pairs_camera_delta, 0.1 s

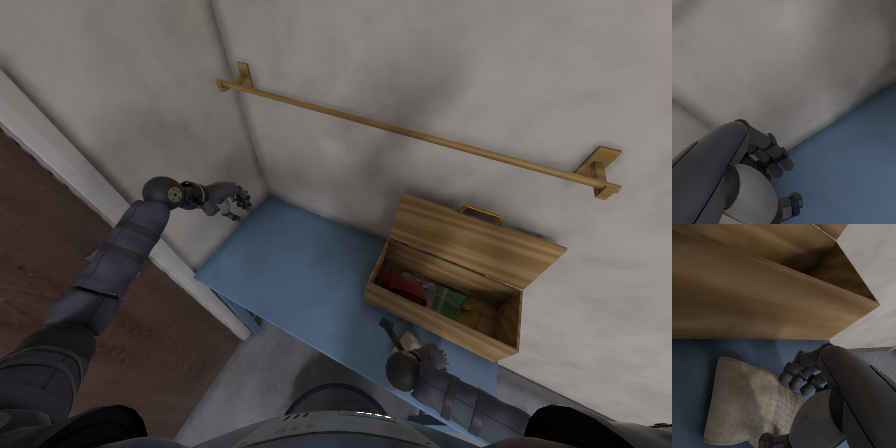R 231 381 710, 0 61 79, 93 -28 22, 57, tips 15 11 124, 21 82 125, 4 83 125, -13 84 122, -27 86 109. L -273 -35 734, 14 54 83, -45 78 -43, 24, tips 15 -27 124, 21 -66 125, 4 -66 126, -13 -66 122, -28 -69 109. Base. Head 0 52. Camera 836, 0 -61 -79

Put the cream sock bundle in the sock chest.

R: position x=+0 y=+7 z=+9 grip=-1 thumb thumb_x=+0 thumb_y=+0 thumb_z=+0 index index_x=+0 index_y=-1 index_z=+0 middle middle_x=+0 middle_y=+0 middle_z=+0 ring ring_x=+0 ring_y=+0 ring_z=+0 little little_x=+0 little_y=+0 little_z=+0 | L: position x=+0 y=+0 z=+0 grip=+1 thumb thumb_x=+0 thumb_y=+1 thumb_z=+1 index index_x=+0 index_y=+0 index_z=+0 middle middle_x=+0 middle_y=+0 middle_z=+0 ring ring_x=+0 ring_y=+0 ring_z=+0 little little_x=+0 little_y=+0 little_z=+0 | base forward=+0 left=+0 turn_left=+0.0
